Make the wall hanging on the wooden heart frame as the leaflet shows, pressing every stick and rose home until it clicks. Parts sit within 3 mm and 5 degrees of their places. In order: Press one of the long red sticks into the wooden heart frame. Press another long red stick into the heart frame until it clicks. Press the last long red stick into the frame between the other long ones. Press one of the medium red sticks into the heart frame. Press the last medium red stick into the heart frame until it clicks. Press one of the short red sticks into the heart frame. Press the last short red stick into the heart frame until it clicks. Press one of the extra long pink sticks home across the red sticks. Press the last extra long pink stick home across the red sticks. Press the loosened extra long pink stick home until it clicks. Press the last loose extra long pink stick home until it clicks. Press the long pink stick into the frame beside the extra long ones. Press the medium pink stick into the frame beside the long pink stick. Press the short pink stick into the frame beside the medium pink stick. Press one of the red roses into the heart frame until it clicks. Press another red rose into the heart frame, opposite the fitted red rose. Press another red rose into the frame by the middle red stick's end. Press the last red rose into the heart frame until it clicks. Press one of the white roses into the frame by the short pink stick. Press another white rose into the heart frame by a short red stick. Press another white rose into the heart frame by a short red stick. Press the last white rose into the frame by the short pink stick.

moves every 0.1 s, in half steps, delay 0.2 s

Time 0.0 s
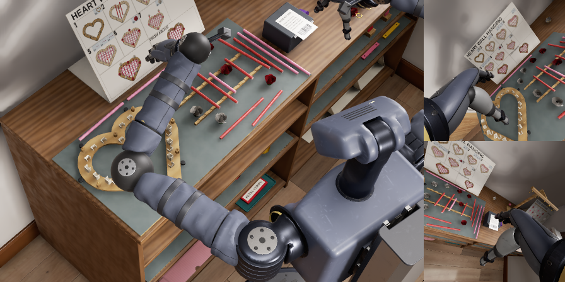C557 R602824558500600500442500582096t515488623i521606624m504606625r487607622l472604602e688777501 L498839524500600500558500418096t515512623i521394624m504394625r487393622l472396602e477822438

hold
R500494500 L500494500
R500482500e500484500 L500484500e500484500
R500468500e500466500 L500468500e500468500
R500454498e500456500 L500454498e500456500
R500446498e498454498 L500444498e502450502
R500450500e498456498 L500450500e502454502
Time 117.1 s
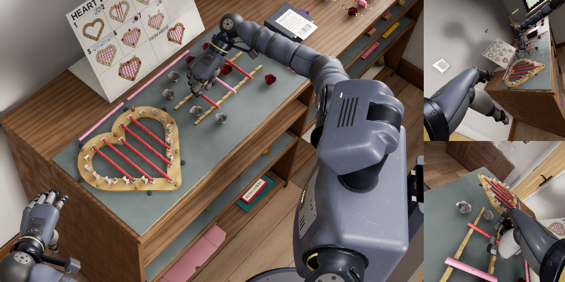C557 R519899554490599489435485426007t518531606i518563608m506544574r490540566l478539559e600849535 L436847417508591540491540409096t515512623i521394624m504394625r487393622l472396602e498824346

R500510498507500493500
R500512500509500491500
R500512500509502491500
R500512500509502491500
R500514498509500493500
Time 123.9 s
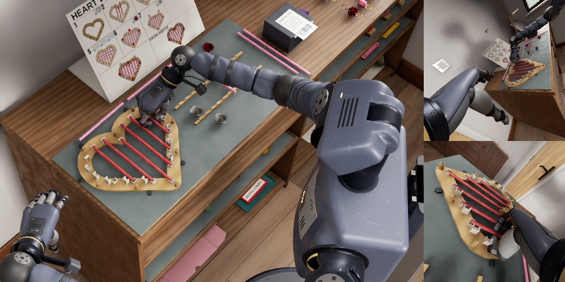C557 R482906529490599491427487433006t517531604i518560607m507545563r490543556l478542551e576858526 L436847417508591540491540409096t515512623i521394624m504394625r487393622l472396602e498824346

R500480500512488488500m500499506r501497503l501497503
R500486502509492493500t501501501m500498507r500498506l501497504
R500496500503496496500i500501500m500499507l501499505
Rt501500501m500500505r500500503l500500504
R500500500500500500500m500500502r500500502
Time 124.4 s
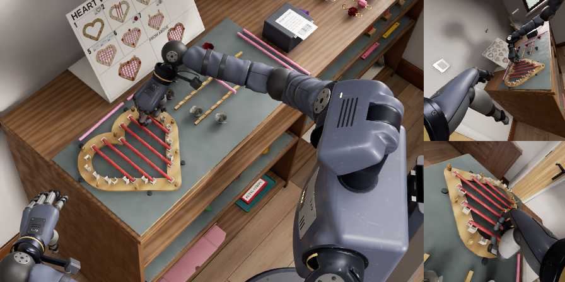C557 R483902530500600500433500426005t517532605i518562608m507543569r490540560l478539554e571854528 L436847417508591540491540409096t515512623i521394624m504394625r487393622l472396602e498824346

Rt500503501i501496500m500500503r500500504l500500503
Rt500505500i501495500r500500504
hold
Ri500495500
Ri500495500
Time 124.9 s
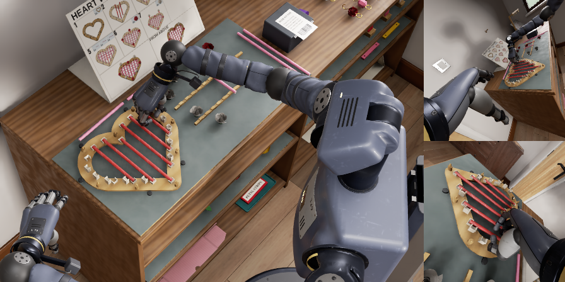C557 R483902530500600500433500426000t518535606i519558608m507543574r490540565l478539559e571854528 L436847417508591540491540409096t515512623i521394624m504394625r487393622l472396602e498824346

Ri500495500
Rt500502500i501496500
Rt500503500
Rt500504500
R500506498t500504500
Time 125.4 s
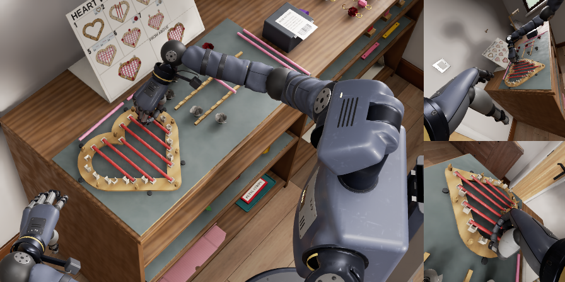C557 R483902530500600500433500426000t518538606i519552608m507543574r490540566l478539559e571854528 L436847417508591540491540409096t515512623i521394624m504394625r487393622l472396602e498824346

R500512498t500501499i500497498
R500516498t500502499m500500497r500500498l501500498
R500518500t501505496i501493496r500500497
R502522502t502514491i503487491m500500497l501500497
R502522502t504521485i505481485m500500497r500500497
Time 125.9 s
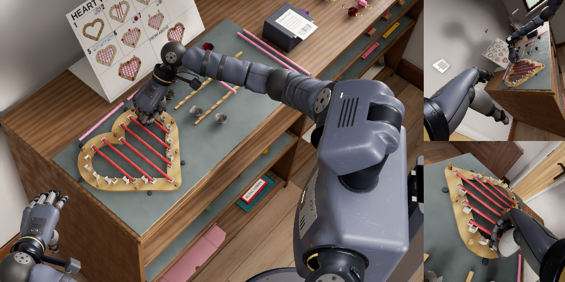C557 R482903529500600500433500426000t517540606i519551607m507543573r490540565l479540558e571855527 L436846417508591540491540409096t515512623i521394624m504394625r487393622l472396602e498824346

R502524502t504522485i505481485m500500497r500500497l500500498
R502526500m500500497l500500498
Rm500500497r500500497l500501498
Rm500500497l501501498
Rm500500497r500501497l500501498
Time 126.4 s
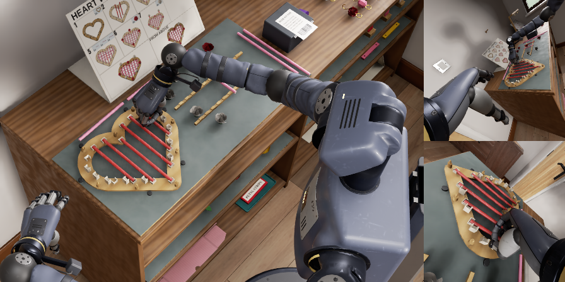C557 R482904529499600500432500426000t518540605i520550606m507543568r490540560l479540554e571855527 L437846416508591540491541409096t515512623i521394624m504394625r487393622l472396602e498824346

Rm500500497l500501498
R502524502t503521486i504481486
R502510502t502515491i503488492m500500501r500500501l501499501
R502496502t500502498i500501499m499500505r500500504l500500503
R507480505t500492502i498511501m499498506r500499504l500499504
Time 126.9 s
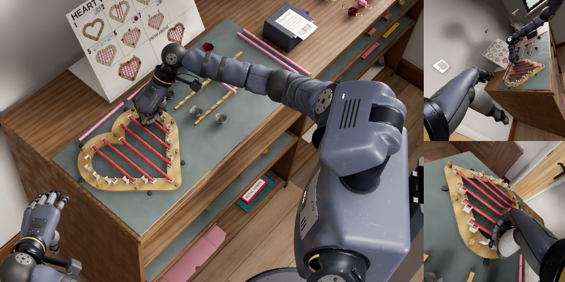C557 R482904529500600500433500426000t518540605i520550606m507544564r490541558l479541552e571855527 L436846416508591540491540409096t515512623i521394624m504394625r487393622l472396602e498824346

R516464513t500489503i498512502m499500508r500500507l500499503
R544466529l500499502
R569478547t500496500l500500502
R582490560l500500502
R585498562
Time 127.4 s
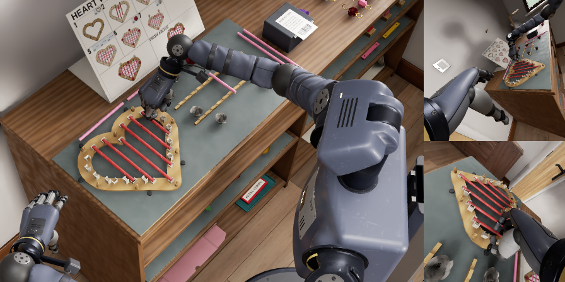C557 R489898534500600501433500426007t518531608i518562608m506543574r490540565l478540557e575853530 L436847417508591540491540409096t515512623i521394624m504394625r487393622l472396602e498824346

R587500562l500500501
R587500562500498500500l500500501
R587500562
R587502562
R587500564l501499501
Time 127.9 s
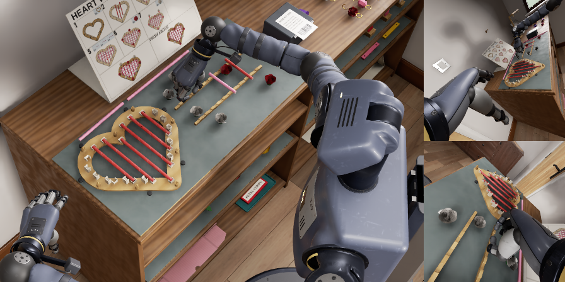C557 R514897552499600500433500426007t518531606i518563608m506543574r490540566l478540559e598847537 L436847417508591540491540409096t515512623i521394624m504394625r487393622l472396602e498824346

R587500564
R587500562
R588502560
R584502558
R574502554
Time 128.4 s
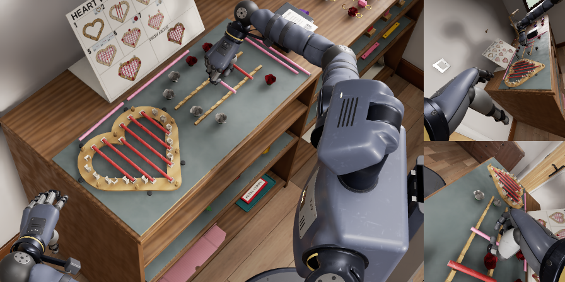C557 R536897568499600500433500426007t518531606i518563608m506543574r490540566l479539560e608842538 L436847417508591540491540409096t515512623i521394624m504394625r487393622l472396602e498824346

R554502541
R534504526
R515506510500498498500
R502508500
R498508498
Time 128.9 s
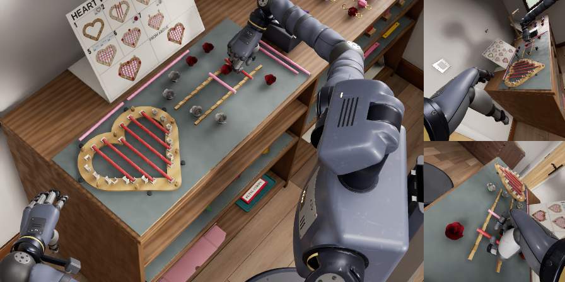C557 R551898578499600500434500425007t518531606i518563608m506543574r490540566l479539560e612839539 L436847417508591540491540409096t515512623i521394624m504394625r487393622l472396602e498824346

hold
hold
hold
R500514498
R500526498500502500500
R500530498
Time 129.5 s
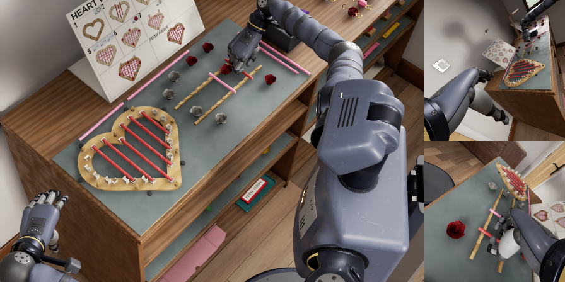C557 R551899578500600500434500425007t518531606i518563608m506543574r490540566l479539560e612840539 L436847417508591540491540409096t515512623i521394624m504394625r487393622l472396602e498824346

R500526500
hold
R500504500
hold
hold
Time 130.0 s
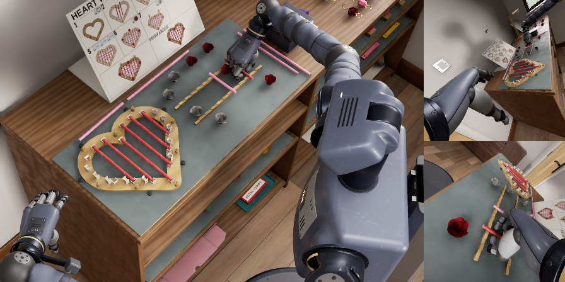C557 R551905578500600500433500426007t518531606i518563608m506543574r490540566l479539560e610842538 L436847417508591540491540409096t515512623i521394624m504394625r487393622l472396602e498824346

Rt500505500i501495500
hold
Ri501494500
Ri501494500
Rt500501500i501494500
